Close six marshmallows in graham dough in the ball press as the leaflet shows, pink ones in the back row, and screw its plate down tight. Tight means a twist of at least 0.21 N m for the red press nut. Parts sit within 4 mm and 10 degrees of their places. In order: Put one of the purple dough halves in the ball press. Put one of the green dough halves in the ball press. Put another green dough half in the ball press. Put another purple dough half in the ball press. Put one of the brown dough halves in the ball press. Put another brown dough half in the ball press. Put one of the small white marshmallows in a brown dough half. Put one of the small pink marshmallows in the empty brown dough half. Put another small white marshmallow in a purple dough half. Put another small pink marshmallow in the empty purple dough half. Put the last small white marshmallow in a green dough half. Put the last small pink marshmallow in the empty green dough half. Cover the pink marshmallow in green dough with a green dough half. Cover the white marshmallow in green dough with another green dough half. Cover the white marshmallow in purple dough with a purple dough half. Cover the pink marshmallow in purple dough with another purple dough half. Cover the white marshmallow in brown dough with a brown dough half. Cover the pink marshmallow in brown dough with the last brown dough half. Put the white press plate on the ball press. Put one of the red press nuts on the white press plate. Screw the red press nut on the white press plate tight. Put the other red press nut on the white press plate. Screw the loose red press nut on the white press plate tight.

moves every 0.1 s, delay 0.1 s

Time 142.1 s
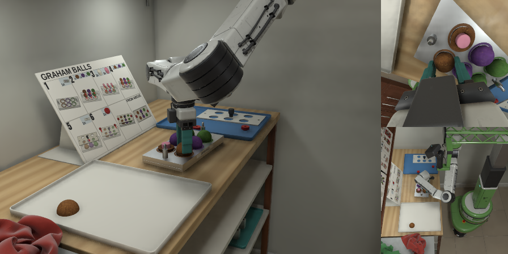C519 R495606499500600500474500597048e509533418

hold
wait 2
R500500500500500500514
R500500500500500500509
hold
hold
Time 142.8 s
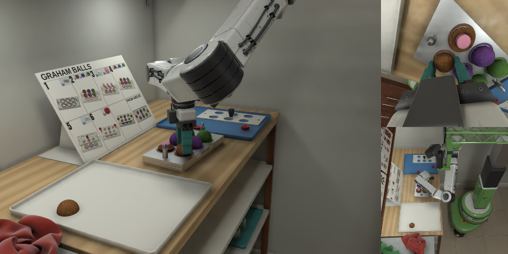C519 R495606499500600500474500597053e509534418

hold
hold
R500495500
R499488500
R494479494
R486471484
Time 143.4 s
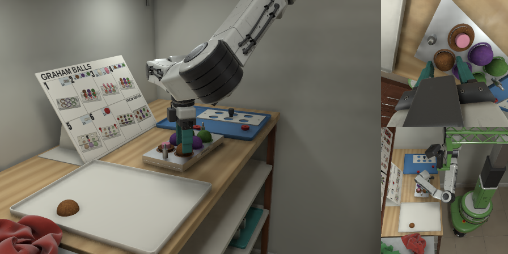C519 R495604499500600500474500597057e509533418

R476470474
R468477466e509467480
R463486460500500500506e512469481
R461492457
R461496457
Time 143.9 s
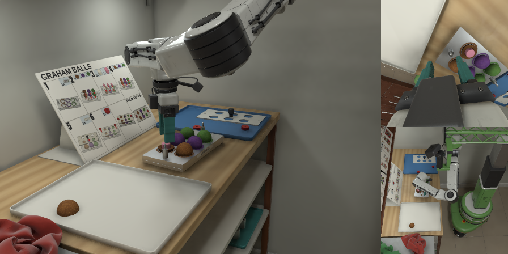C519 R481591484500600500474500597057e512519409

R460498457
R460501458
R461503458e501491497
R461505458e498494499
R460507457e496498501
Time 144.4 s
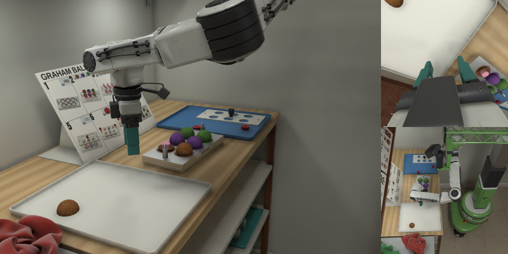C519 R460591462501600500474500597063e516512405

R461509458e492502504
R461510459e487503507
R462511460e487505508
R464514462e484508511
R471515469e485509511
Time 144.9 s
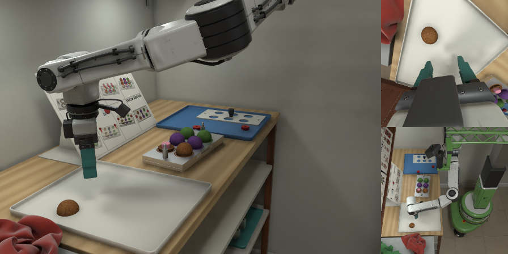C519 R438596440501600500474500597063e510513408

R480515479e487508510
R490512490
R497507497
R499503500
R500501500
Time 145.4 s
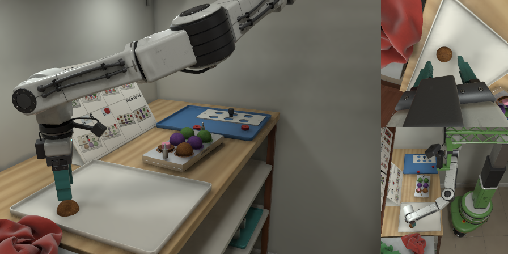C519 R429602430501600500474500597063e505517412

hold
hold
R500504500
R500510500
R500517500
R500521500
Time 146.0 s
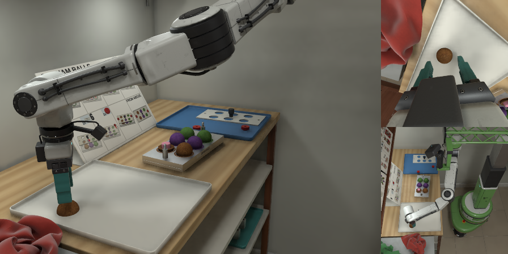C519 R429604430500600500474500597063e505518413

R500520500
R500515501500500501481
R500508500
R500504500
hold
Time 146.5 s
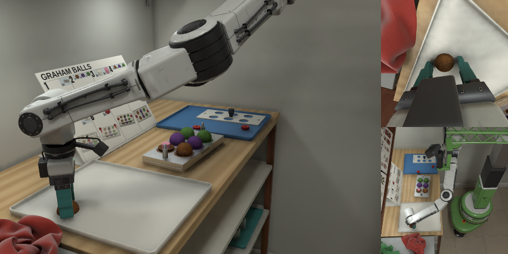C519 R429613430500600500474500597063e504523416

hold
hold
hold
hold
R502493502
R504486505
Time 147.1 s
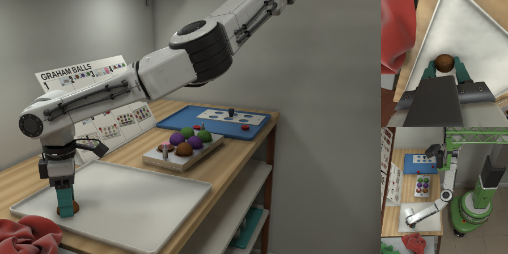C519 R429613430500600500474500597047e504524416

R510481514e505487491
R516479525
R522478534
R526479539
R528481541e506490493
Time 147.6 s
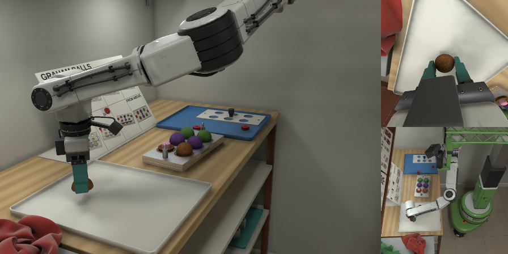C519 R437603442499600500474500597047e508518411

R529484542e502491496
R529485543e500494498
R529487544e497498501
R529489544500501499500e494500503
R529490544e492502505
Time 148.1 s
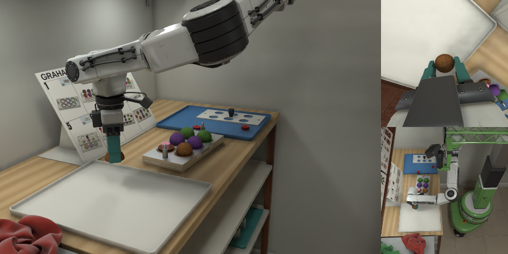C519 R452595464499600500474500597047e510514409

R529492544e489505508
R529494545e486506510
R529497545e483509513
R529499545e482513516
R529504544e481517520
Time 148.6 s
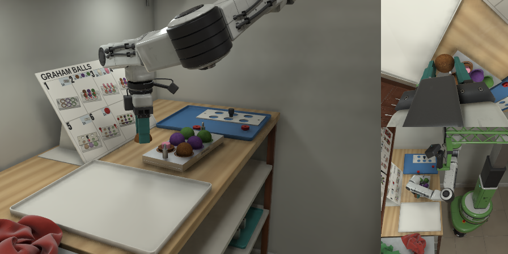C519 R468592488500600500475500597047e503517413

R528510542e481520523
R524519536e486524522
R519525528e492525520
R511525516e497518513
R504521506
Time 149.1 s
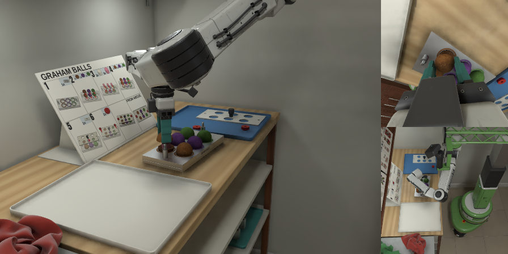C519 R481601506500600500475500597047e495528425

R501513501
R500506500
hold
R500500499
hold
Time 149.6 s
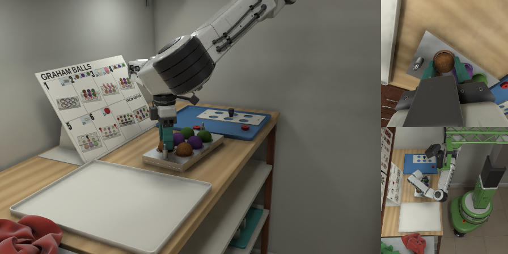C519 R481606507500600500475500597047e496532427

R500500500
hold
R500500500500500500510
R500500500
hold
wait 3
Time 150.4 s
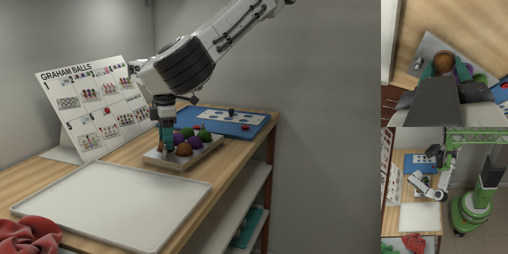C519 R481606507500600500475500597056e496532427

R500496500
R500488500
R503479505
R508471513
R516472526
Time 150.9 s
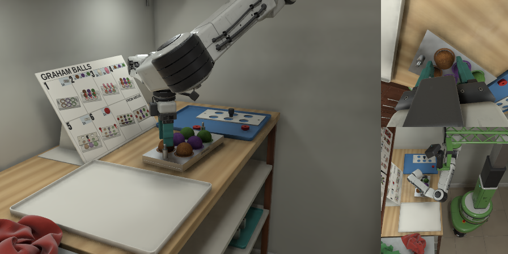C519 R481601507500600500475500597057e495530427

R523479538500502500500e474506532
R528487546500505500485e471512544
R530492548500507500500e473515551
R531495549500508500500e476516555
R530496549500508500500e480515559
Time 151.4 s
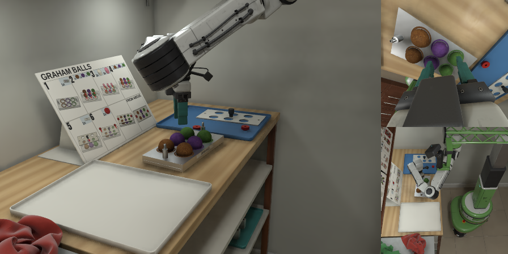C519 R494591527500600500481500598057e483534445

R530498549500509500500e484515561
R530499549501509500500e489513562
R530500548501510500500e487502564
R530500548500510500500e487493567
R530501549500510500500e495495566
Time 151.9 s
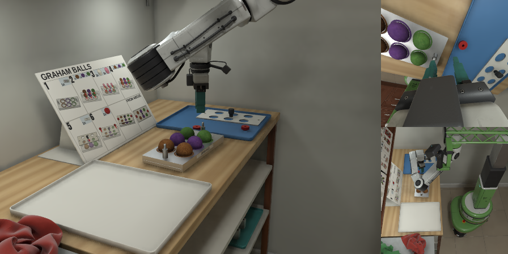C519 R510590552500600500497500600042e475540478

R530502549501510500500e505501563
R530503549501509500500e510503559
R530503549501509500500e514501558
R530504548501508500500e517499555
R529506548501508500500e521499553
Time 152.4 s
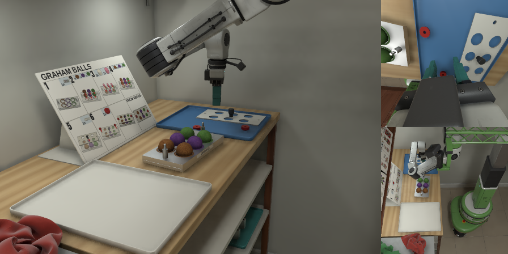C519 R526592578500600499515501599042e477539512

R528507547500506500500e523498549
R527508545500504500500e525498544
R522510537501502500500e522499534
R515512525
R507509514
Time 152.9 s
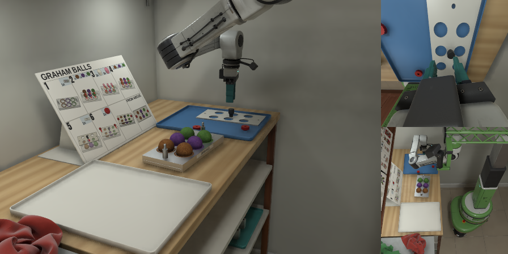C519 R542596601500600499524501597042e490538537

R502506506
hold
hold
hold
R499505499
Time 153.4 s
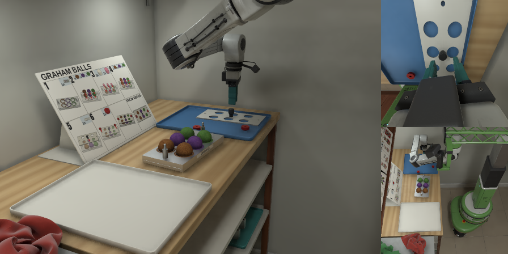C519 R544599605500600500524500597042e493539540

R498510499
R498517499
R498522499
R499521499
R499516500500500500460
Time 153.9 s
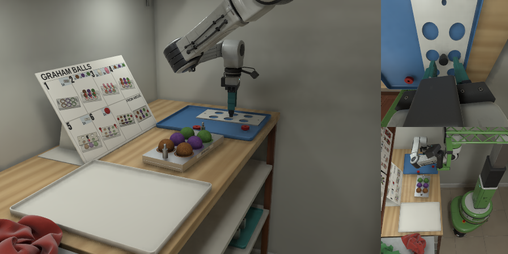C519 R543605605500600500524500597042e494542538

R500509500500500500460e501501500
R500504500500500500460
hold
hold
R500499500500500500465
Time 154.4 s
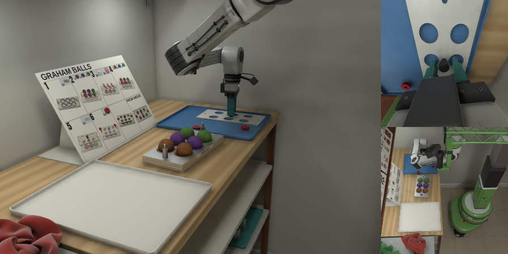C519 R542610605500600500524500597035e495543537

hold
hold
hold
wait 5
R500491499
R499483496
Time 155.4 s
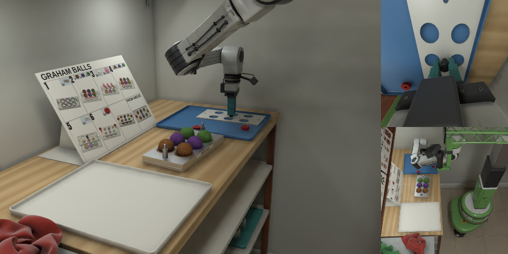C519 R542610604500600500524501597023e495543537

R493476486
R486473473e478493477
R480475461e473494466
R478479456500499500500e473496459
R479484457499493500500e479500458
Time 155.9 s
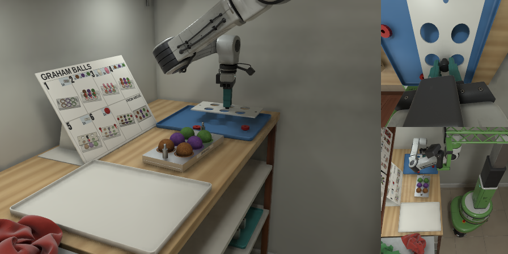C519 R536598592500600501524500597023e486540529

R481487461499486500500e485503460
R483491465499482500500e490505462
R484492468499481500500e493506464
R485493471499480500500e492501467
R486494472500480500500e488492471
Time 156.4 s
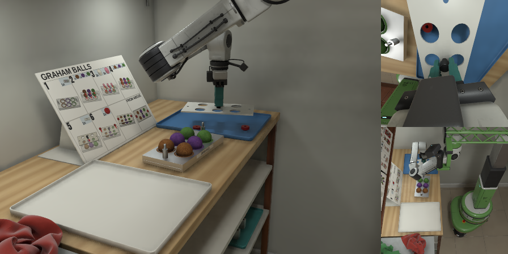C519 R526592573500600500496500600023e478542508

R487495473500481500500e490492470
R487495474500481500500e496499469
R487495474499480500500e501504468
R487496475499480500500e502505467
R488496475500481500500e504505467
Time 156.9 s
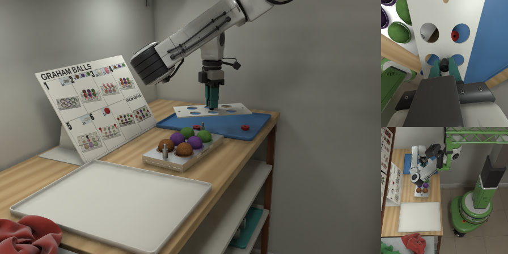C519 R518590559500600500461500592023e475541491

R488496475500481500500e505504467
R487496474500481500500e506503467
R487497474499481500500e508503466
R487497474499480500500e509503466
R487497474500480500500e511502465
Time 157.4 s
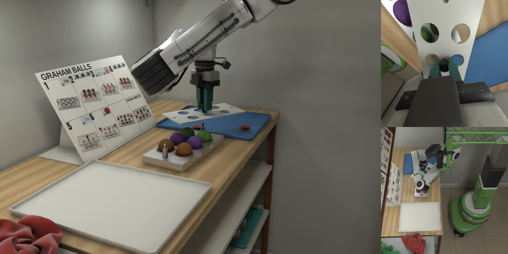C519 R511588546500600500431500572023e478543473

R486498472500481500500e513501463
R486498471500481500500e515500463
R485499469500481500500e517498461
R483500467499481500500e519496460
R482503464499486500500e521492457
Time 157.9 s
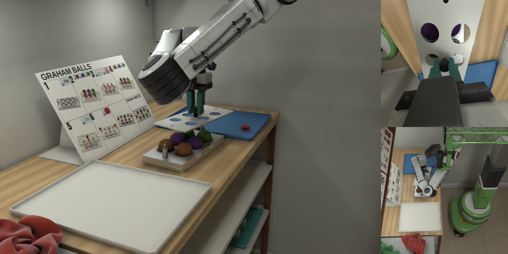C519 R503588530500600500410500543023e485543453

R482506464500491500500e522489458
R486510472
R491512483
R496509493499500500500
hold
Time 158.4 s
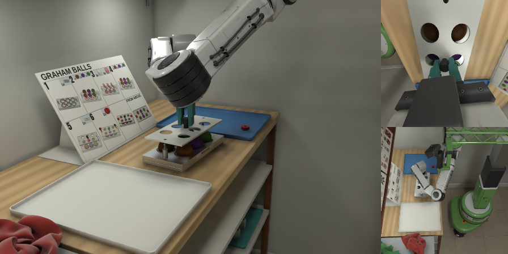C519 R496592516500600500405500532023e495540434

R500500500
R500500500
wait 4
R501501501
R501503501
R500505500
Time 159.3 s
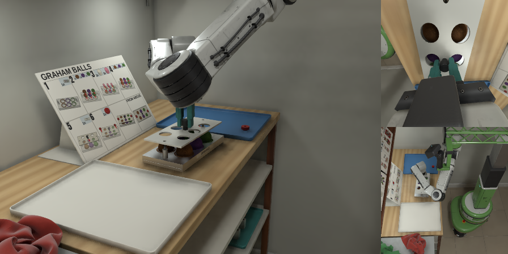C519 R496593516500600499405500532023e495540434

R500505500
R500505500
R500504500
R500504499
R500505499
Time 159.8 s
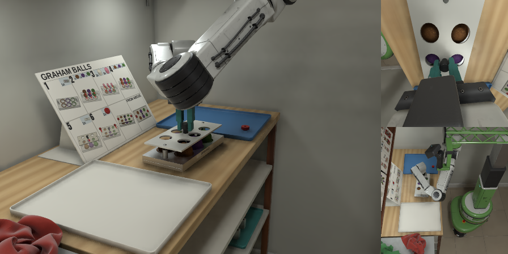C519 R496596516500600499405500532023e496541434

R500505500
R500503500
R500501500
hold
hold
R500499500
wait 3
R500500500500500500514
R500500500500500500513
hold
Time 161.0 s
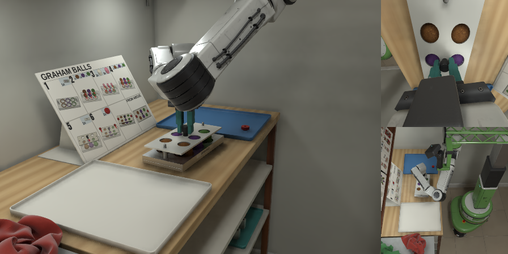C519 R496598516500600499405500532023e497541434

hold
hold
hold
R501498502
R502494506
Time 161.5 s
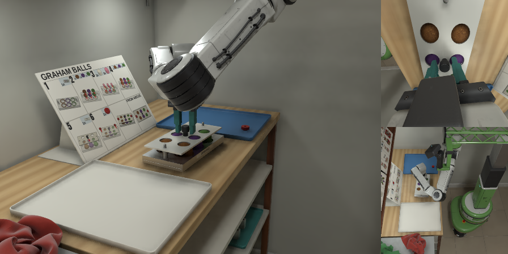C519 R496598516500600499405500532036e497541434

R504491515
R506491528500503500500
R509493539500508500500
R510496545500513500500e474507549
R510499546500517500500e474503551
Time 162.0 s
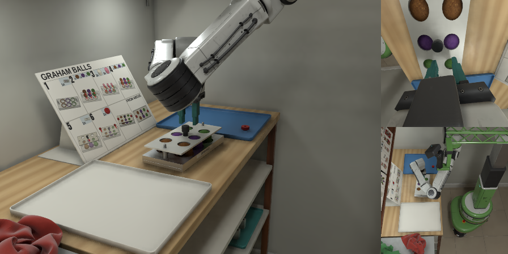C519 R499595530500600499408501540036e491545446

R510501544501519500500e479502549
R510503542501519500500e483502547
R509504543501519500500e486500547
R509506544501518500500e489499547
R510509543501516501500e494500546
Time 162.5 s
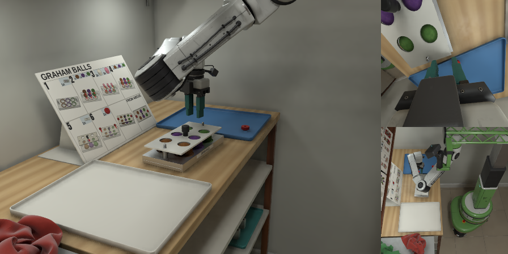C519 R504596553501600500427501568036e480546472

R509512538501512501500e498502539
R506514526e501503526
R502512514e503504513
R500507506500500500500
R500503502
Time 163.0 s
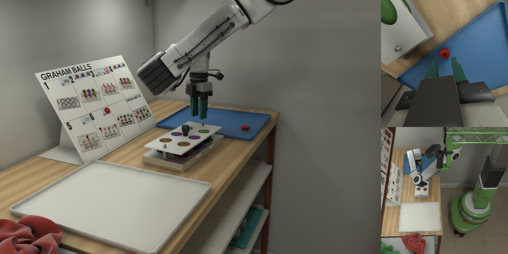C519 R508602567500600500437500578036e479547489

hold
hold
hold
R500504500
R500509500
R500516499
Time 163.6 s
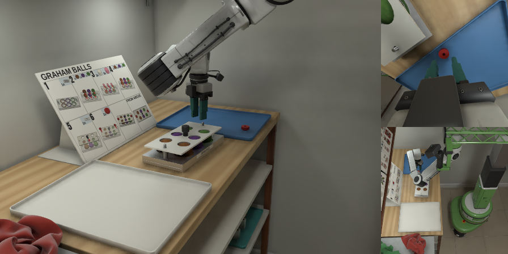C519 R508603568500600500437500578036e480548490

R500520499
R500519500
R500514500500500500464
R500508500
R500504500
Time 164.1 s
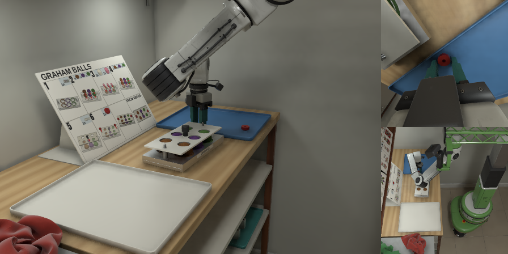C519 R508612568500600500437500578036e483551489

hold
hold
hold
hold
R500494499e496496499
R501486497e494493498
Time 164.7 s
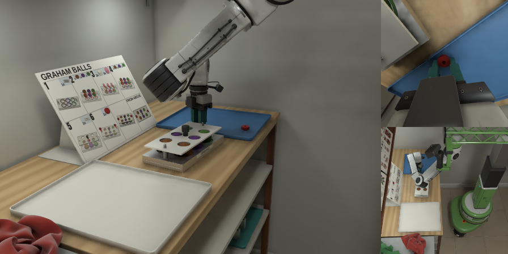C519 R508613567500600500437500578028e483551489

R502476490500502500500e492490493
R505469481500505500500
R506467470500508500500
R508469463500510499500
R508476459500509500500e494485467
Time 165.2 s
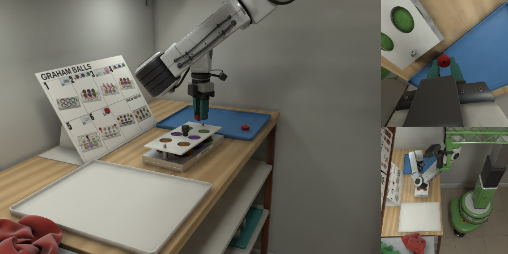C519 R510599558500600501444499583028e479546483

R509484460499507500500e497487467
R507496470e501493474
R504506483
R502508493
R501504498
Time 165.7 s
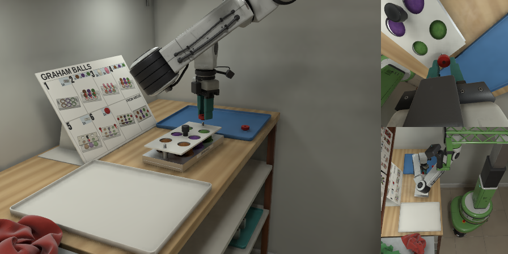C519 R513595543500600500451500587028e478542468

R500502500
hold
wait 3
R500501500
R500502500500501500500
R500503500
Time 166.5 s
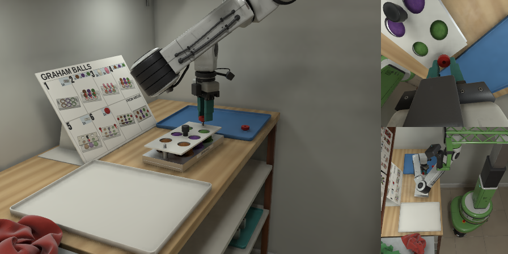C519 R513596542500600500451500587028e478542467

R500504500
R500505500
R500504500
hold
hold
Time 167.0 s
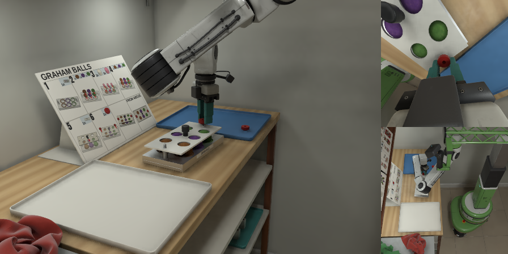C519 R512598542500600500452500588028e479543467

hold
R501500500500500500514
R501500500500500500509
hold
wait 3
R499500499
